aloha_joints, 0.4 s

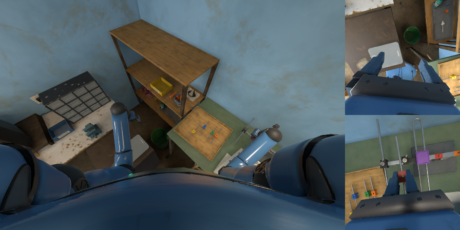R joints 54 4 101 4 -81 -9, 364 -587 189, 29 -29 -91, -71 -70 0, 21. L joints 8 4 113 0 -106 -169, 477 273 238, 17 2 -98, 32 -95 4, 94. Torso joints 825. Base. Camera 98 -2 955, 51 -1 -86, -3 -100 0
[0.146, 0.066, 1.967, 0.003, -1.857, -2.953, 1.00, 0.949, 0.065, 1.761, 0.064, -1.412, -0.149, 0.22, 0.825, 0.000, 0.000, 0.000]

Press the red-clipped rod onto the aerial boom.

[0.146, 0.066, 1.966, 0.002, -1.856, -2.953, 1.00, 1.140, 0.199, 1.605, 0.135, -1.401, -0.327, 0.00, 0.825, 0.000, 0.000, 0.000]
